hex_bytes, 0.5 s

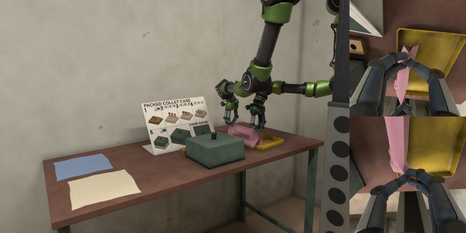R 435 369 1355, 3 100 1, 84 -3 54, 0, tips 0 -5 142, 12 6 145, -12 7 145. L 330 369 1519, -3 100 -2, 84 3 54, 0, tips 0 3 141, 12 -9 144, -12 -7 144. Base. Camera 474, -1 20 98, 100 4 0

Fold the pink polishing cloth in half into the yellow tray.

80794891B800800800FFF800800800800800800800800800804957906800800800FFF800800800800800800800800800800800800
